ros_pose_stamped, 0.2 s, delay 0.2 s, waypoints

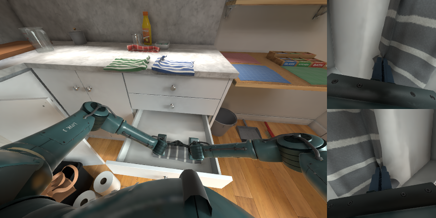R 493 -75 505, 57 5 -82, 82 5 58, 3. L 481 101 504, 58 5 -82, -81 -6 -58, 2. Base. Head 12 42. Camera 111 17 1143, 73 15 -67, 21 -98 0
right_pose: {position: {x: 0.4931, y: -0.0750, z: 0.5049}, orientation: {x: 0.650, y: 0.697, z: 0.223, w: 0.203}}
right_gripper: {position: 0.0031}
left_pose: {position: {x: 0.4810, y: 0.1008, z: 0.5042}, orientation: {x: -0.698, y: 0.649, z: -0.203, w: 0.226}}
left_gripper: {position: 0.0022}
base: {forward: 0.0000, left: 0.0000, turn_left: 0.000}
head: {pan: 0.209, tilt: 0.733}

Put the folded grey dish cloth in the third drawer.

right_pose: {position: {x: 0.4931, y: -0.0750, z: 0.5049}, orientation: {x: 0.651, y: 0.697, z: 0.223, w: 0.204}}
right_gripper: {position: 0.0321}
left_pose: {position: {x: 0.4819, y: 0.1010, z: 0.5048}, orientation: {x: -0.697, y: 0.649, z: -0.203, w: 0.226}}
left_gripper: {position: 0.0322}
base: {forward: -0.0003, left: 0.0000, turn_left: 0.000}
head: {pan: 0.211, tilt: 0.733}
